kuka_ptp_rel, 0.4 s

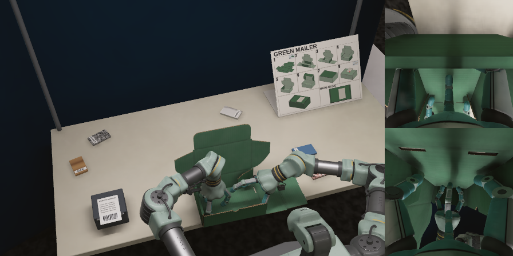R joints 72 48 -81 106 -95 48 72, 523 -82 50, 21 74 -64, -82 48 29, 109, tips 0 -63 147, 53 31 147, -55 32 147. L joints 95 13 -106 80 -109 90 60, 542 34 17, 0 0 -100, 93 37 -1, 56, tips 0 36 146, 32 -18 146, -32 -18 146. Torso joints 250. Base. Camera -369 395 1409, 67 -22 -70, -35 -93 -4

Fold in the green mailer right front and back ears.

R: PTP_REL {A1 -2.35, A2 9.98, A3 3.41, A4 -0.46, A5 9.94, A6 4.63, A7 -15.67}
R: GRIP(114.5)
R: SET_index({index_x 0.9, index_y 0.5, index_z 0.0})
L: GRIP(57.9)
L: SET_index({index_x 1.1, index_y -0.4, index_z -0.4})
L: SET_middle({middle_x 0.1, middle_y -1.4, middle_z 0.8})
